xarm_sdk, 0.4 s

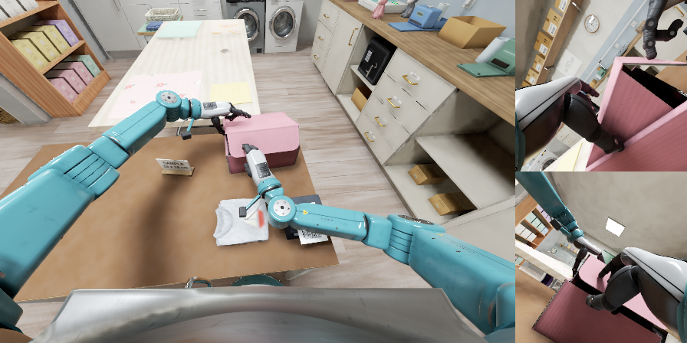R 500 38 939, 74 37 -56, 57 9 82, 28, tips 15 17 124, 15 76 125, 6 44 75. L 646 81 951, 26 -46 -85, -21 83 -51, 68, tips 15 9 122, 15 -106 123, 6 -44 74. Base. Head 0 54. Camera 136 0 1365, 58 0 -81, 0 -100 0
right.set_servo_cartesian([499.6, 38.3, 939.0, 124.3, -8.1, 111.0])
right.set_gripper_position(247)
right.move_thumb(15.1, 17.2, 124.2)
right.move_index(15.3, 76.5, 125.1)
right.move_middle(5.9, 43.8, 74.6)
left.set_servo_cartesian([645.6, 80.8, 950.9, -149.0, 7.1, -161.7])
left.set_gripper_position(604)
left.move_thumb(15.4, 8.6, 122.5)
left.move_index(15.2, -105.8, 123.4)
left.move_middle(6.3, -43.5, 74.0)
base.move(0.0, 0.0, 0.0)
head.move(-0.1, 54.4)

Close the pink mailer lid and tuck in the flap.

right.set_servo_cartesian([509.6, 39.8, 934.3, 124.3, -8.1, 111.4])
right.set_gripper_position(249)
right.move_thumb(14.9, 17.5, 124.0)
right.move_index(15.2, 76.7, 125.1)
right.move_middle(5.8, 43.8, 74.7)
left.set_servo_cartesian([645.3, 79.0, 947.7, -148.5, 6.9, -161.7])
left.set_gripper_position(595)
left.move_thumb(17.4, 6.8, 122.9)
left.move_index(15.4, -105.0, 123.6)
left.move_middle(6.2, -43.9, 74.3)
